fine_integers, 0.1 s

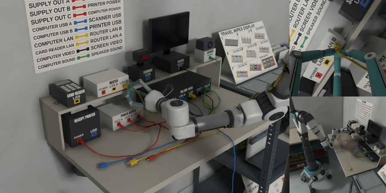R 665 -338 1036, 85 -52 -5, -6 0 -100, 2, tips 0 -12 199, -1 -3 195, -7 3 199. Base. Camera 107 860 1621, 35 -84 -42, -93 -38 -1
66472,-33797,103571,-9541,16405,-15804,249,0,-1212,19903,-65,-301,19521,-724,274,19939,0,0,0

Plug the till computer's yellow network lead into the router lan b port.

66962,-33950,103471,-9560,16439,-15777,233,0,-250,19664,-897,-1381,19115,-305,164,19778,6,9,0
